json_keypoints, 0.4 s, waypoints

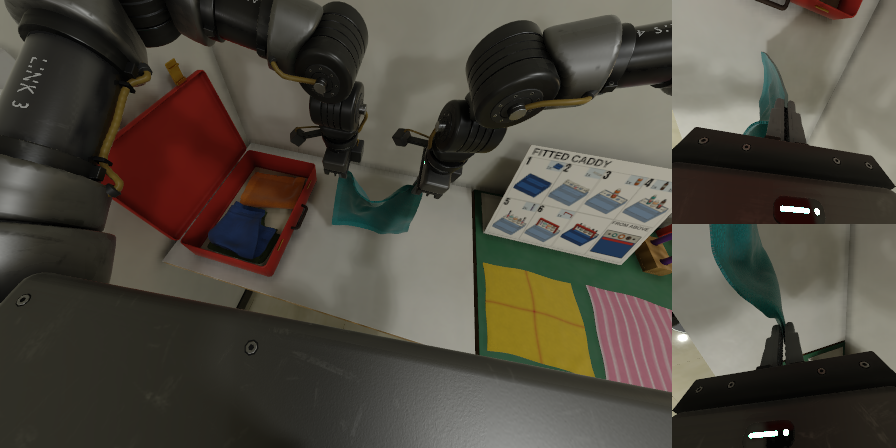R 501 -117 1090, 27 6 -96, 96 -9 26, 6. L 521 64 1092, 26 -3 -97, 96 -10 26, 3. Base. Head 10 58. Camera 118 11 1499, 52 9 -85, 17 -98 0
{"right": {"points": [468.9, -124.1, 1205.6, 489.0, -115.4, 1086.9, 513.6, -117.7, 1093.7]}, "left": {"points": [489.9, 67.7, 1207.3, 531.9, 62.5, 1094.5, 510.1, 64.8, 1088.5]}, "base": [0.0, 0.0, 0.000], "head": [0.175, 1.013]}

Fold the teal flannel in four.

{"right": {"points": [476.9, -125.4, 1216.3, 498.0, -117.8, 1097.6, 523.9, -120.5, 1105.1]}, "left": {"points": [496.9, 63.8, 1216.2, 540.0, 59.0, 1103.8, 520.2, 61.1, 1098.1]}, "base": [-0.1, 0.0, 0.000]}
